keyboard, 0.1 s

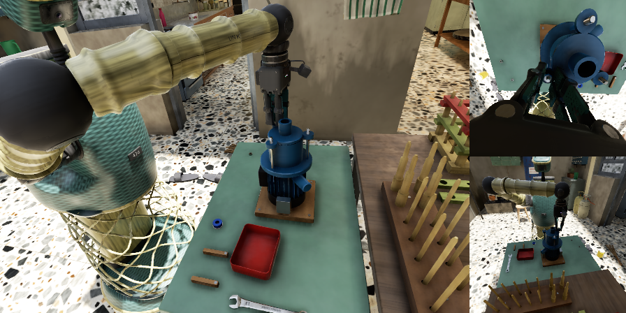R 75 332 649, 0 100 0, -50 -1 -87, 18. Camera 597, -7 57 82, 99 13 0

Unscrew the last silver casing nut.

> e12
